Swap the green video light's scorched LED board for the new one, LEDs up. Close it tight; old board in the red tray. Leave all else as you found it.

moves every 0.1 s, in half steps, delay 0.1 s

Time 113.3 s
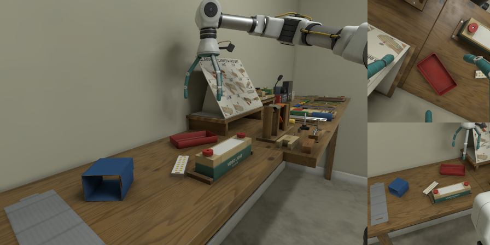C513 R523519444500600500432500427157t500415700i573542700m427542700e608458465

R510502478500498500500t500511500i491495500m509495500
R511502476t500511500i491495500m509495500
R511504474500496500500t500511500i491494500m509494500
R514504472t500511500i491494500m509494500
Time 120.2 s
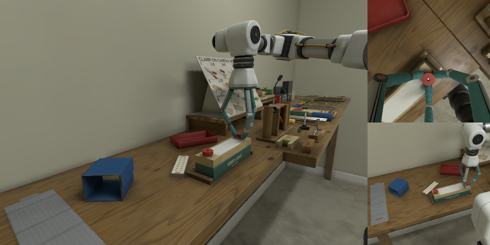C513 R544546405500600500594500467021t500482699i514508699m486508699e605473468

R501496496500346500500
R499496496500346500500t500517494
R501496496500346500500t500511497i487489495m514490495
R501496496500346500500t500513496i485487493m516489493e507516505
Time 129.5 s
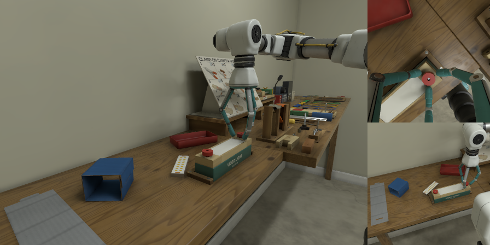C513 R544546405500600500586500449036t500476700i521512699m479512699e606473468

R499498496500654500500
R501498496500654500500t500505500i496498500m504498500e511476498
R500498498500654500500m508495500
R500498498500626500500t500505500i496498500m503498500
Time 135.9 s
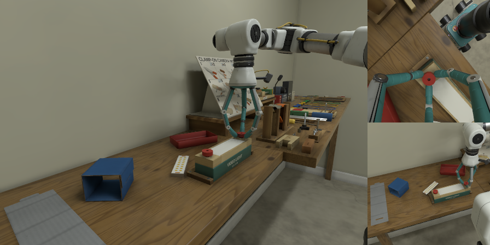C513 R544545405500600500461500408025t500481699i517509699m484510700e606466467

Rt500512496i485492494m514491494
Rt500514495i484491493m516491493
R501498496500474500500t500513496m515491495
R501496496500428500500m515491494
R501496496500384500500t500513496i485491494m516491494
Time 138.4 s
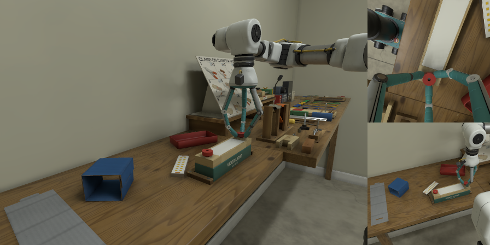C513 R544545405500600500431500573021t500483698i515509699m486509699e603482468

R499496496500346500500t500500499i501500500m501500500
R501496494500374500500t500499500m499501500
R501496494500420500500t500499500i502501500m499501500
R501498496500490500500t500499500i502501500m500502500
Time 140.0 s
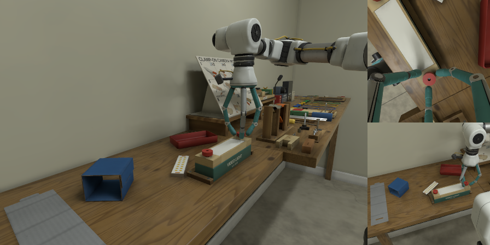C513 R544545404500600500532500595035t500476699i521512699m479512699e604479468

R501498496500652500500
R501498496500654500500
R500498498500654500500e510482500
R500498498500654498500
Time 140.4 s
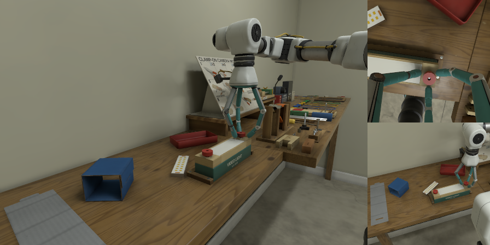C513 R544545404500600500594500535035t500476699i521512699m479512699e605476468

R498498498500654500500
R499498496500654500500e507478497
R499498496500652500500
R501498496500652498500
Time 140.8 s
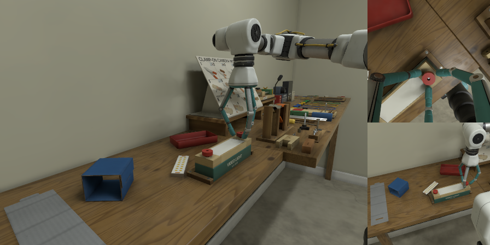C513 R543545404500600500586500449035t500476699i521512699m479512699e605473468

R500498498500652500500
R500498498500654500500t500505500i496498500m504498500
R500498498500654500500e509478498
R501498496500628500500t500505500i496498500m504498500
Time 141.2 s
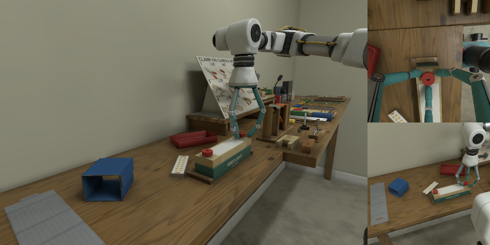C513 R544545405500600500515500401033t500477699i520511699m479512699e606469467

R501498496500580498500t500501500i496498500m504498500
Rt500499500m504498500
Rt500507498i493496498m507496498
Rt500513495i486492494m514492494
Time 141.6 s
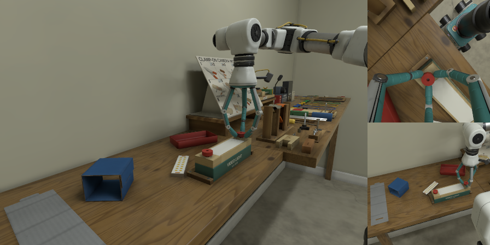C513 R544545404500600500460500409025t500480700i516509699m484510700e606466466

R500498498t500512496
R500498498500492500500t500513496i485491494m516490494
R498496498500450500500t500512497m515490494
R498496498500404502500
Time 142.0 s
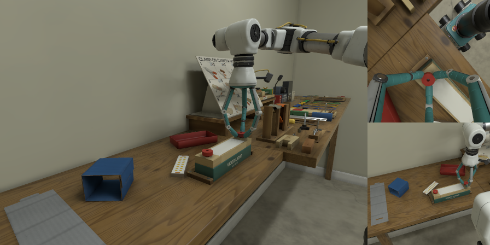C513 R544545404500600500461500408021t500483698i514509699m485509699e606466466

R498498498500368502500e503520505
R498498500500354502500
R498498498502350500500t500513496i485490494m516490494
R498498498502348500500t500515495i482489492m519489492
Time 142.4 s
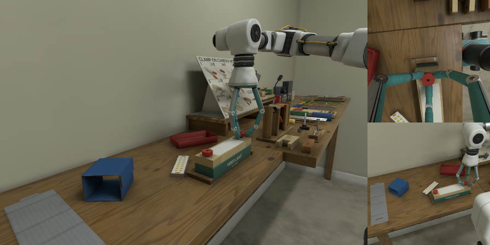C513 R544545405500600499533499405021t500483699i514509699m485509699e606469467

R498498498502348500500t500517494i480487491m521487491e501520504
R499498496500348500500t500518494i479486491m522486491
R499496496500348500500
R499498496500348500500t500517494
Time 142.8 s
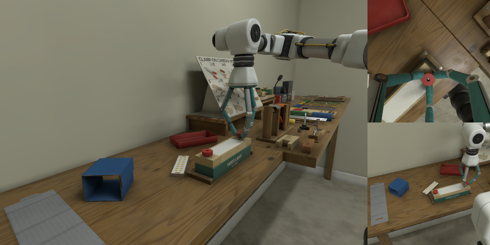C513 R544545405500600500594500465021t500483698i514509699m486510699e605473468

R499498496500348500500e505518505
R499498496500348500500
R501498496500348500500
R501498496500348500500
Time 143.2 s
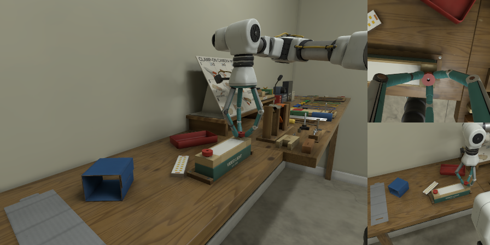C513 R543545405500600500587500550021t500483698i514509699m486510699e605476468

R501498496500348500500e504520503
R501498496500348500500t500514495i482489492m517487492
R501498496500348500500t500516495i479487491m519485491
R501498496500348500500t500517494i478486490m520485490e506516503
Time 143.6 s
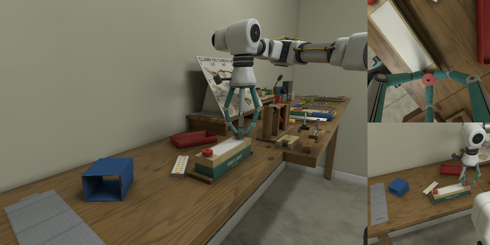C513 R543545405500600500516500599021t500483698i514509699m486510699e604479468

R501498496500348500500
R501498496500348500500
R503498496500348500500t500514496i482488493m518488493
R503498496500348500500t500516495i480487491m520486491e507514503
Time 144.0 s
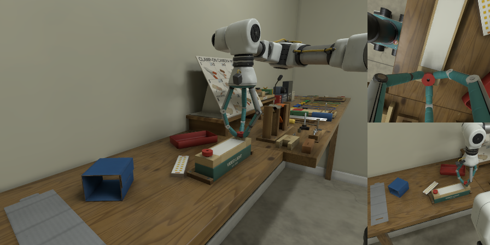C513 R543545405500600500434500575021t500483698i513509698m486509698e604482468

R503498496500348500500t500514496i482488493m518487493
R500496498500356500500t500516495i480486491m520486491
R500490498500398500500t500517494i479486490m521485490
R500482498502444500500
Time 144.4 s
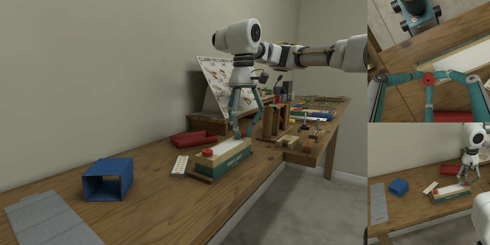C513 R543545405500600499400500500021t500483698i514508698m486510699e604484468

R500474498
R501468496t500511497i486491495m514489495
hold
hold
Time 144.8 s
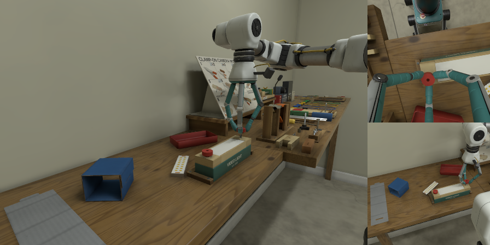C513 R543541405500600500401500484021t500482699i513508698m485509699e603483468

R500494498t500512496m515490494
hold
hold
hold
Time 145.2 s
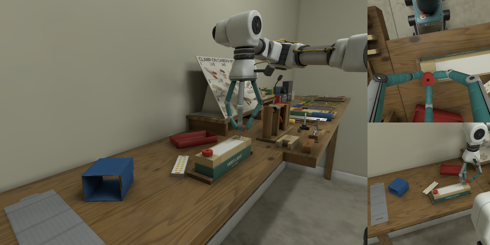C513 R544540405500600500401500485021t500482699i514508698m485509699e603482468

R500486510500542500500e518486503
R500474522500584500500e527476505
R503474539500620500500e541476508
R503484549500634500500t500513496i485490494m516489493e549488512
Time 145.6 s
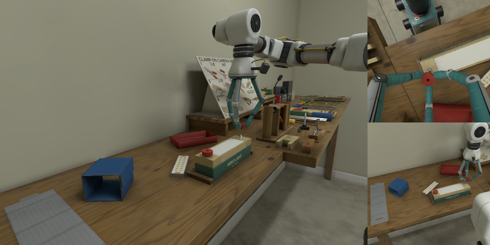C513 R544538407500600500401500513021t500482699i514508698m485509699e605480469

R503500556500640500500t500515495i483489493m518488492e555494513
R503510556500642500500t500517495i480487492m521486491e555500513
R504520554500644500500t500518494i479487491e549506510
R503530547500644500500e547508509
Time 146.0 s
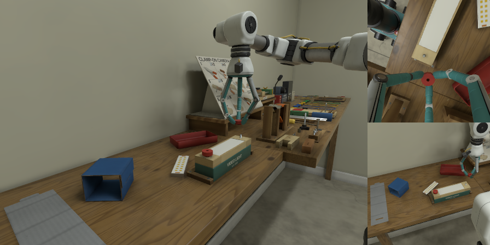C513 R544537416500600500433500574021t500483699i514508698m486509699e612478470

R502538541500644500500
R503544535500642500500
R503550527502642500500
R502554523502644500500
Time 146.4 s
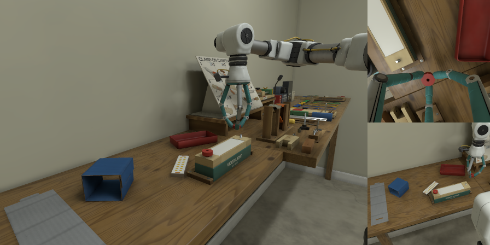C513 R545545424500600499520501598021t500483699i513508698m486509699e618480471

R502556513502644500500e516518503
R500556508500636500500e514518503
R500554502500596500500
R500548500500554500500t500513496i485490494m516489494
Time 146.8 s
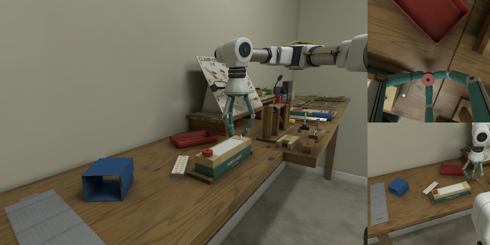C513 R545553427500600500580500560021t500483699i513508698m486509699e621483472

R501534496t500505499i495496498m506496498
R501520496t500499500i501500500m499500500
Rt500499500i501501500m499501500
Rt500498500i501501500m499501500
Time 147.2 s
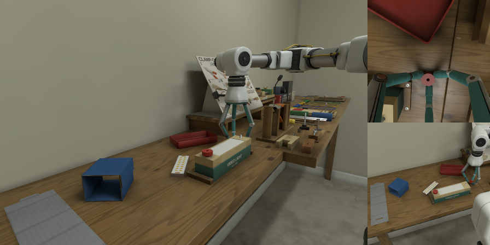C513 R545560427500600500592500540024t500481699i515509699m484510699e621486472

Rt500498500i501501500m498501500
Rt500494500i506503500m495503500
Rm494502500
Ri505503500
hold
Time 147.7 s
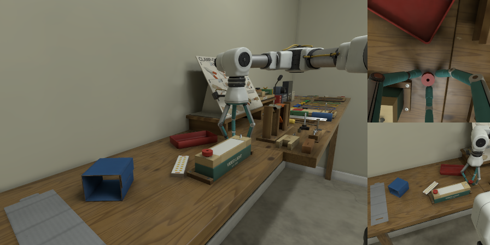C513 R545561427500600500592500540033t500476699i519511699m481512699e621486472

R500490498
R500476498
R496450491500518500500t500499501i501500501
R490420480500554500500
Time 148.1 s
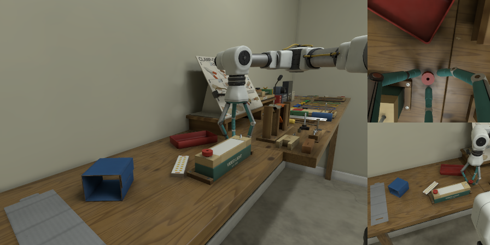C513 R545559427500600500592500540039t500474699i522513699m478513699e621486472

R476404457500590500500e463448491
R461402429500614500500e434440483
R448416402500626498500e407436474
R439434386500630498500
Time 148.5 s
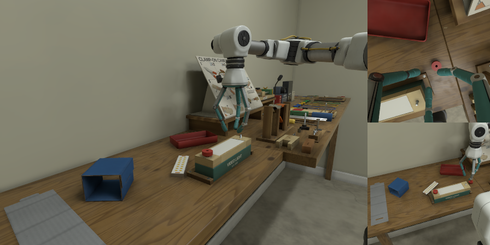C513 R540544420500600499600500490040t500473700i523513700m478513699e615478471

R432454377500632498500
R431468372500634500500
R430480370500634500500
R430490370500634500500
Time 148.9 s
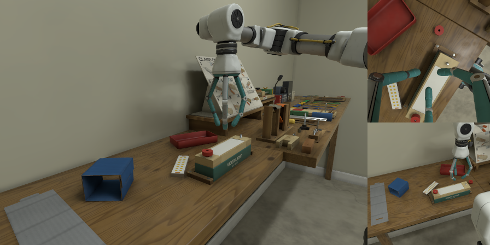C513 R529536400500600500565500424040t500473700i523513700m478513699e594468463

R433500375500628500500
R437510384500620502500e407468423
R446516400500606502500e424474430
R457522418500588502500
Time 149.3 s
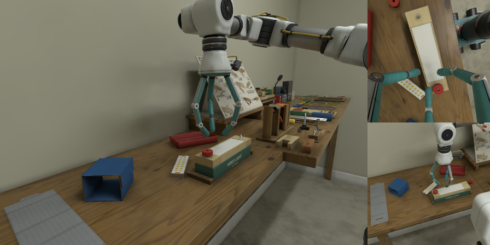C513 R518536379501600500498500400040t500473700i523513700m478513699e575461450

R469518441500564500500
R484512466500536500500
hold
hold
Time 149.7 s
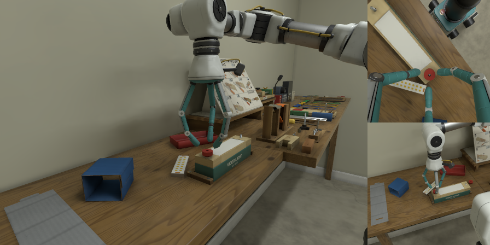C513 R513539370501600500464501407040t500473700i523513700m478513699e566459440

hold
hold
R499524496500500502500t500502500i498499500m501499501
R499544494t500506498i494496498m505497499
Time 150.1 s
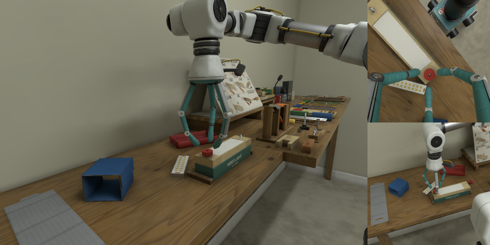C513 R513540370500600500463500407040t500473700i523513700m478513699e566459440

R501544494t500503500i498499500m501499500
R501524496500500500500t500505500i496498500m505498500
hold
Rt500505500i496498500m504498500
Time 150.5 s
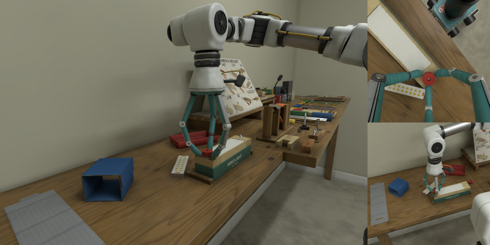C513 R513546370500600500463500407032t500478700i519511699m480511699e565462441

R498500498t500504500i496498500m504497500
Rt500503499i497498499m504497499
Rt500507497i491494496m510494496
Rt500512495i484491493m516491493
Rt500513495i483490493m517490493
R500498498500492500500t500513496
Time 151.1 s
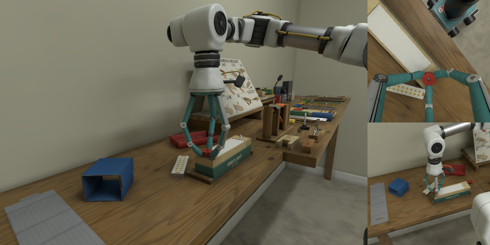C513 R513546370500600500463500407022t500483699i515509699m486509699e565462441

R501498496500452500500i484490494
R501498496500404500500t500511497i485491495m514490495
R500498498500368500500
R500496498500352500500
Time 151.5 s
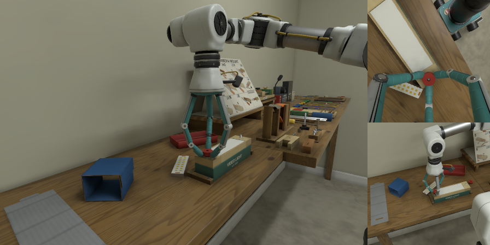C513 R513546370500600500485500401021t500483698i514509699m485508699e565464441

R498498498500348500500i487490494m516491494
R498498498502346500500t500513496i486489494m517491493
R498498498502346502500t500515495i483487493m520489492
R501498496500346502500i482486492m520488492
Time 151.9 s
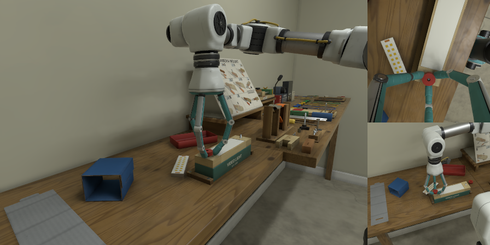C513 R513546370500600500565499424021t500483698i514510699m485509699e564469442

R500498498500348500500t500516495i481485491m521487491
R500498498500348500500t500517494i479485490m522487490e499520504
R499498496502346500500t500514495i483487493m519489492
R501496496500346502500t500515495i482486492m520488492
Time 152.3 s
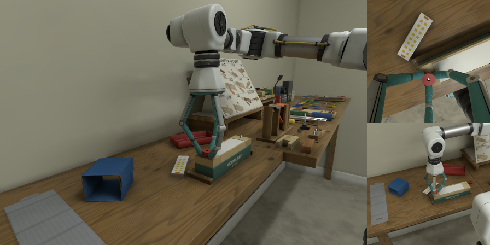C513 R513546370500600500600500503021t500483698i514509698m485509699e563473443

R501496496500346500500t500517494i480484491m523487490
R498496498500346500500m522487490
R499498496500346500500t500514496i484487493m519489493
R501498496500346502500t500511497i487489495m515490494
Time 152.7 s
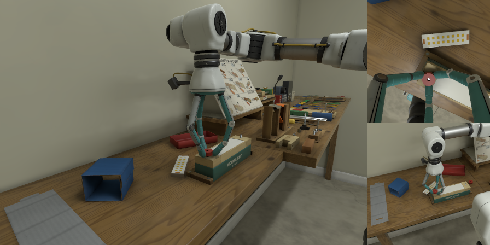C513 R513546370500600500561500580021t500483698i514509698m486509699e563476443

R501496496500348502500
R501498496500348500500t500513496i485487493m518489493
R499498496500346500500t500515495i482485492m520488492
R499498496500346500500t500516494i481485491m521487491e502506502
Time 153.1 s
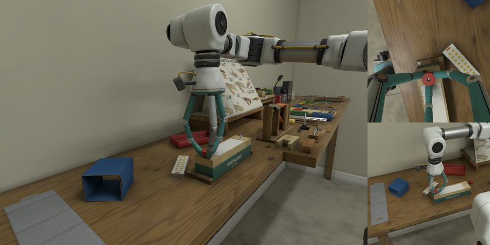C513 R513546370500600500477500597021t500483699i515509699m485509699e562479443

R501496496500346500500t500517494i480484490m522487490
R501496496500346500500t500513496i485488494m517490493
R501496496500346500500t500504499i495496498m506497498
R501498496500354500500t500499500i501500500m499500500
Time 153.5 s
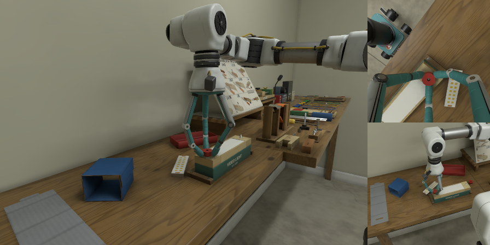C513 R513546370500600500415500553021t500483698i514509699m486509699e562480443

R501498496500396500500t500499500i501501500m499501500
R501498496500452500500t500498500i502501500m499501500
R500498498500530500500t500498500i502500500m499501500
R500498498500592500500t500497500i503501500m498502500
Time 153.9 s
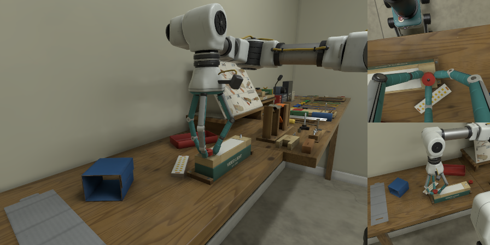C513 R513546370500600500402500481025t500481699i516511699m483509699e562482443

R500498498502632500500t500498500
R500498498502648500500i502501500m498501500
R500498498500652500500t500499500i502501500m498501500
R500500498500652500500t500498500
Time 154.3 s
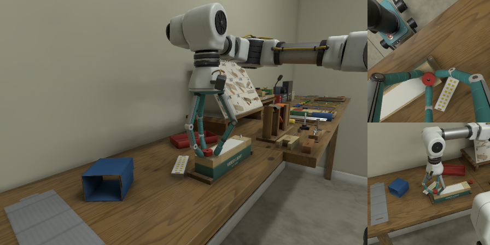C513 R513546370500600500408500540031t500478699i519511699m481511699e562481443

R500498498500652500500
R501498496500654500500i501500500
R499498496500654500500e504480501
R500498498500654500500
